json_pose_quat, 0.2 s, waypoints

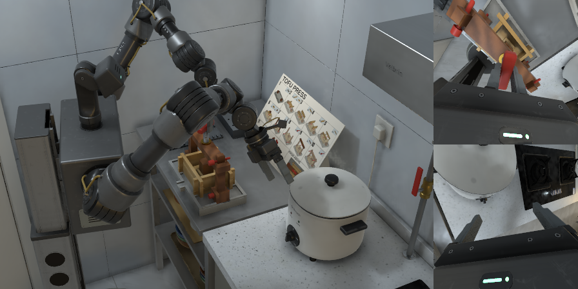R 566 -241 293, 42 -41 -81, 18 -84 51, 110. L 421 127 254, 0 0 -100, 72 -70 0, 22. Base. Camera 112 -1501 1316, 17 81 -56, 98 -21 0
{"right": {"position": [0.566, -0.241, 0.293], "rotation": [0.245, 0.941, 0.144, 0.183], "gripper": 0.110}, "left": {"position": [0.421, 0.127, 0.254], "rotation": [0.000, 0.921, 0.389, -0.001], "gripper": 0.022}, "base": [0.000, 0.000, 0.000]}

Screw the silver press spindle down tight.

{"right": {"rotation": [0.246, 0.941, 0.145, 0.180]}, "left": {"position": [0.421, 0.127, 0.255], "rotation": [-0.003, 0.946, 0.324, 0.002], "gripper": 0.080}}
